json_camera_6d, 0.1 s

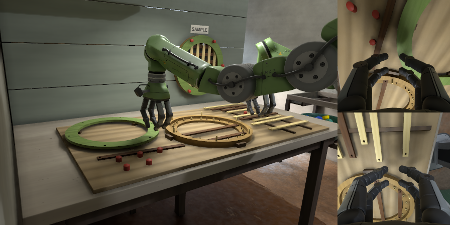R 374 0 1063, -3 97 26, 52 23 -82, 22, tips 18 -19 147, 18 19 146, -18 19 146, -18 -19 146. L -45 42 890, -3 97 25, -71 -20 68, 24, tips 19 20 147, 18 -20 147, -18 -20 147, -18 20 147. Base. Camera 350, 3 -97 -25
{"right": {"position": [0.374, 0.000, 1.063], "rotation": [0.853, -0.111, 0.510, 0.521, 0.231, -0.821], "gripper": 0.022, "thumb": [0.018, -0.019, 0.147], "index": [0.018, 0.019, 0.146], "middle": [-0.018, 0.019, 0.146], "ring": [-0.018, -0.019, 0.146]}, "left": {"position": [-0.045, 0.042, 0.890], "rotation": [-0.704, 0.156, -0.693, -0.710, -0.197, 0.676], "gripper": 0.024, "thumb": [0.019, 0.020, 0.147], "index": [0.018, -0.020, 0.147], "middle": [-0.018, -0.020, 0.147], "ring": [-0.018, 0.020, 0.147]}, "base": [0.000, 0.000, 0.000]}

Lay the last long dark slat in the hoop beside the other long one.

{"right": {"position": [0.374, 0.000, 1.063], "rotation": [0.853, -0.112, 0.510, 0.521, 0.231, -0.822], "gripper": 0.022, "thumb": [0.018, -0.019, 0.147], "index": [0.018, 0.018, 0.146], "middle": [-0.018, 0.018, 0.146], "ring": [-0.018, -0.019, 0.146]}, "left": {"position": [-0.042, 0.046, 0.880], "rotation": [-0.576, 0.186, -0.796, -0.817, -0.166, 0.553], "gripper": 0.024, "thumb": [0.019, 0.020, 0.147], "index": [0.018, -0.020, 0.146], "middle": [-0.018, -0.020, 0.147], "ring": [-0.018, 0.020, 0.146]}, "base": [0.000, 0.000, 0.000]}
